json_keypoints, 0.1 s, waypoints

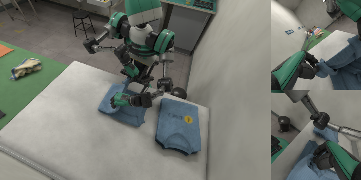R 376 129 201, 2 -18 -98, -15 97 -18, 0, tips 16 45 121, 21 59 126, 4 57 125, -13 52 122, -28 54 109. L 587 174 199, 6 -28 -96, -21 93 -29, 0, tips 18 -48 121, 23 -63 126, 4 -60 126, -13 -54 122, -28 -56 109. Base. Camera 873 417 856, -53 -26 -81, -53 84 7
{"right": {"points": [373.1, 150.4, 318.6, 377.5, 118.8, 202.5, 374.5, 138.2, 198.8], "thumb": [15.7, 45.2, 121.4], "index": [20.9, 58.7, 125.5], "middle": [4.0, 56.7, 124.5], "ring": [-12.8, 52.0, 121.7], "little": [-27.8, 54.5, 109.4]}, "left": {"points": [579.0, 208.1, 314.4, 584.4, 183.7, 196.6, 588.7, 165.1, 202.4], "thumb": [17.7, -47.6, 120.8], "index": [23.0, -62.6, 126.4], "middle": [4.4, -60.0, 125.7], "ring": [-12.9, -54.0, 121.8], "little": [-27.8, -55.5, 109.4]}, "base": [0.0, 0.0, 0.000]}

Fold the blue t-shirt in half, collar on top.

{"right": {"points": [368.0, 171.5, 299.9, 373.0, 137.7, 184.4, 369.9, 157.0, 180.3], "thumb": [19.4, 69.4, 108.2], "index": [20.0, 39.7, 117.2], "middle": [4.8, 49.3, 121.4], "ring": [-12.9, 52.9, 121.7], "little": [-27.7, 54.5, 109.4]}, "left": {"points": [576.4, 223.1, 299.4, 580.0, 203.3, 180.6, 584.4, 184.5, 185.6], "thumb": [19.4, -69.9, 108.6], "index": [20.4, -40.0, 117.2], "middle": [4.8, -49.9, 121.2], "ring": [-12.9, -54.3, 121.6]}}
